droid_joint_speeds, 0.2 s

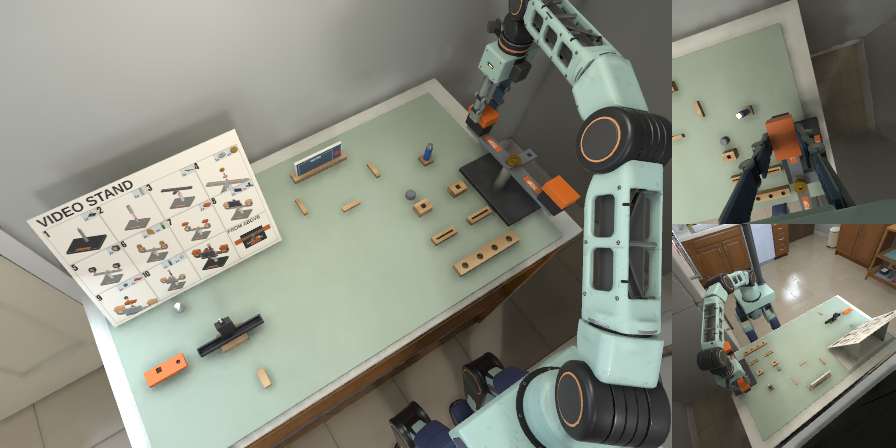R joints 38 57 21 45 -17 81 -22, 609 -328 193, 0 2 -100, -3 -100 -2, 40. Torso joints 376. Base. Camera 169 357 987, 40 -25 -88, -52 -85 0

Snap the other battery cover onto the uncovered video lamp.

[0.00, 0.00, 0.00, 0.01, 0.00, -0.01, 0.00, 0.78, 0.001, 0.000, 0.000, 0.00]
